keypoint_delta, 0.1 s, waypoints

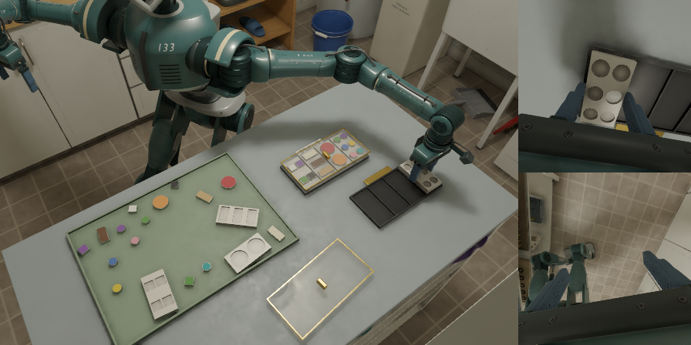R -710 788 943, 0 100 0, -88 0 47, 110. L 464 923 707, 1 100 -1, -83 0 -56, 55. Base. Camera 958, 0 79 61, 100 0 0

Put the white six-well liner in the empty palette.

R500500500 L501505500505499505491501495 B500500500
